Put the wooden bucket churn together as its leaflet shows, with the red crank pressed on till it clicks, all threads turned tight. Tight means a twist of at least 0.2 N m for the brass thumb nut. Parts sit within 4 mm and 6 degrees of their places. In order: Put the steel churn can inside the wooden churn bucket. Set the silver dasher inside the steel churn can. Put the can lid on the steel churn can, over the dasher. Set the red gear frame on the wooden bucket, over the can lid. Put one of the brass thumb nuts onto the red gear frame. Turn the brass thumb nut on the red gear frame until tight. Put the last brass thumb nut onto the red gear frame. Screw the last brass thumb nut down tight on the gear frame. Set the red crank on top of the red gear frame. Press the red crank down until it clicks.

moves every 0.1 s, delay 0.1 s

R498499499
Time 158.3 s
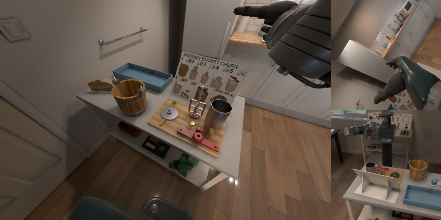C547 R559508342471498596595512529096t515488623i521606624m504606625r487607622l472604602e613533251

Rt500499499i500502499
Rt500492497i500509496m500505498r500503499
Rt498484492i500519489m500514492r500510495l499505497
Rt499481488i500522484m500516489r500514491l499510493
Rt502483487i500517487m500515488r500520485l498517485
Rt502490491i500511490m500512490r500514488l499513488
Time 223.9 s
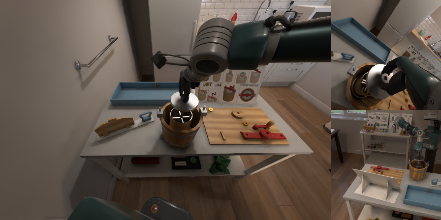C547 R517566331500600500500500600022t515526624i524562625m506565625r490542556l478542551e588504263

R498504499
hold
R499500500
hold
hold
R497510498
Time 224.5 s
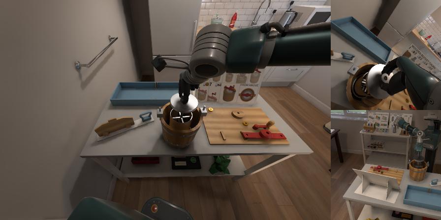C547 R517568331500600500500500600022t515526624i524562625m506565625r490542556l478542551e588504264

R496521498
R496526498
R496526499e497506510
R497522499
R498517499
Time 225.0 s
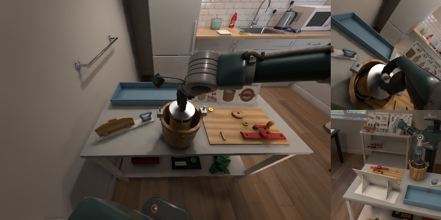C547 R516580331500600500500500600022t515526624i524562625m506565625r490542556l478542551e587507268

R499509499
R499503499
hold
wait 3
R498500499
R498502499
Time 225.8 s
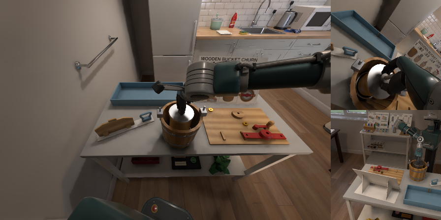C547 R516583331500600500500500600022t515526624i524562625m506565625r490542556l478542551e587509270

R499503499
R499504499
R499504499
R498505499
R498505499
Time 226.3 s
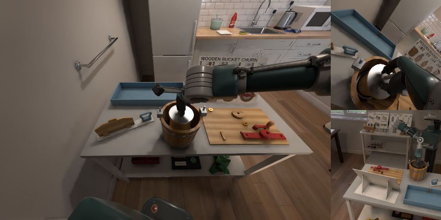C547 R516586331500600500500500600022t515526624i524562625m506565625r490542556l478542551e587510271

R499504499
R499504499
R499503499
R499503499
R499499499
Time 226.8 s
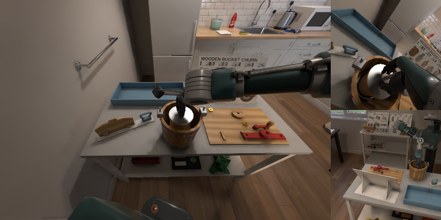C547 R516587331500600500500500600022t515526624i524562625m506565625r490542556l478542551e587511271

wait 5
R498500500t501513497i498494499m501493498
Rt500501500i500499500m500499500
Rt500499500i500501500m500501500
Rt500499500i500502500m499502500
Rt500499500m500502500
R499500499t500498500i500503500m500503500
